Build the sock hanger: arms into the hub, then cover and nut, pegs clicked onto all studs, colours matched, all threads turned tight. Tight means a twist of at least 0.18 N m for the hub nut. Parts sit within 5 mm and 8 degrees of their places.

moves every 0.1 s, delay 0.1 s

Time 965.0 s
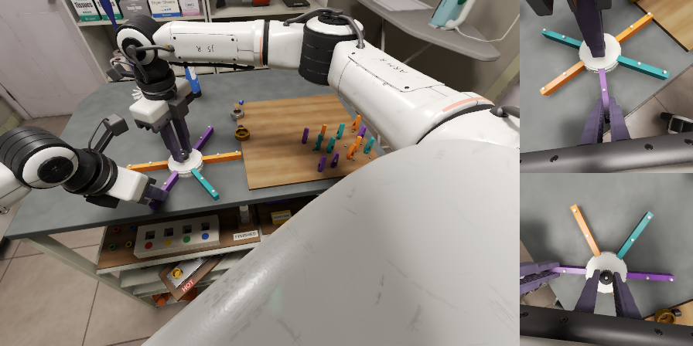C549 R454603353500600500542500591026e528535343 L444609328514590541594500467011e399547234 E458550

R500501501500541500500
R500501500500549500500
R500501500500552500500
R500501500500553500500
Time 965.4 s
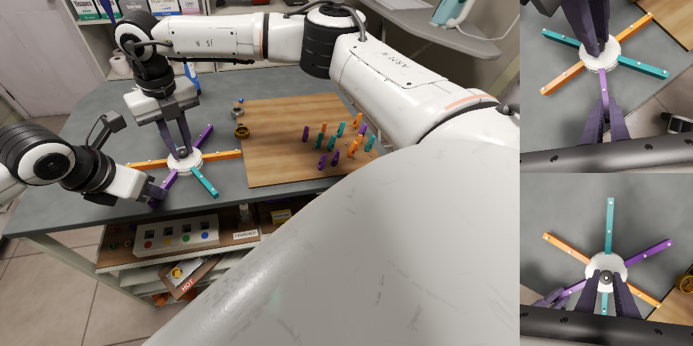C549 R454601353500600500587500548026e528533343 L444607328514590541594500467011e399547234 E458550

R500501500500553500500
R500501500500553500500
R500501500500553500500
R500501500500553500500
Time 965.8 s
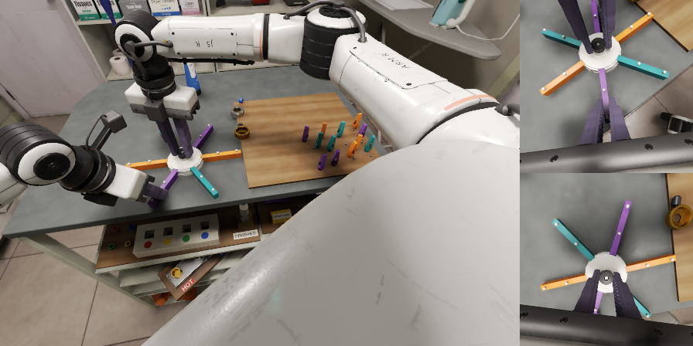C549 R454601353500600500595500470026e528533343 L444608328514590541594500467011e399547234 E458550

R499501500499553500500
R499501500499553500500
R499501500500553500500
R500501500500553500500
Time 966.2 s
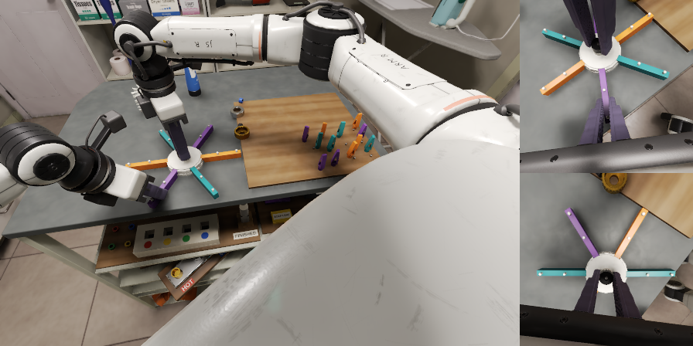C549 R454601353500600500544500410026e528533343 L444608328514590541595500467011e399547234 E458550

R500501500500553500500
R499501500500553500500
R499501500500553500500
R499501501500553500500
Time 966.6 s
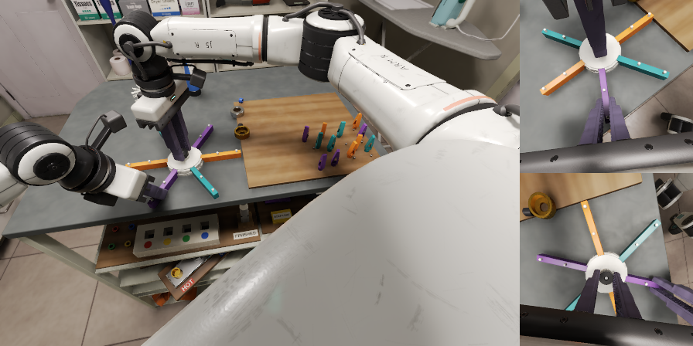C549 R454601353500600500465500406026e528534343 L444608328514590541594500467011e399547234 E458550

R500501501500550500500
R500501501500546500500
R500500501500534500500
R500500501500516500500
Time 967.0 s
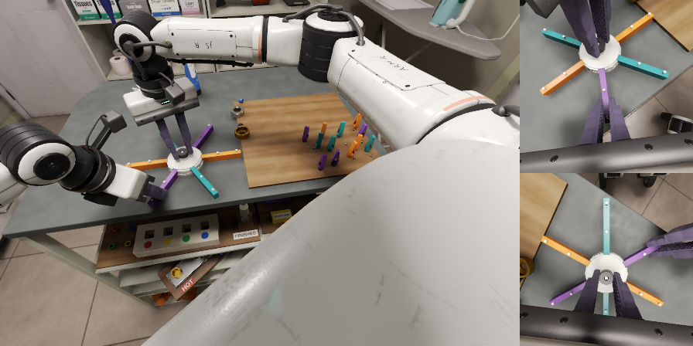C549 R454601353500600500412500453026e528534343 L444608328514590541594500467011e399547234 E458550

hold
hold
R500500500500515500500
R500500500500530500500
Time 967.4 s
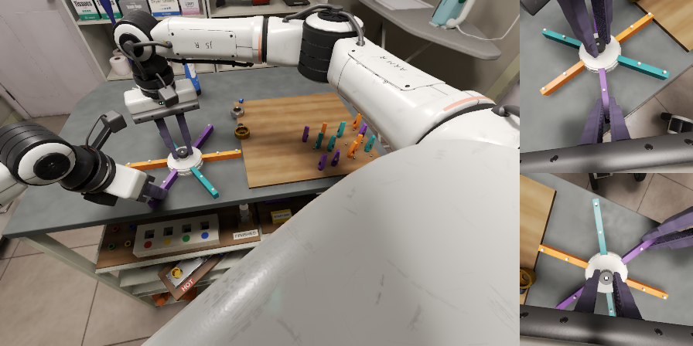C549 R454601353500600500407500462026e528534343 L444607328514590541594500467011e399547234 E458550

R500500501500538500500
R499500501500542500500
R499500501501545500500
R499500499500545500500
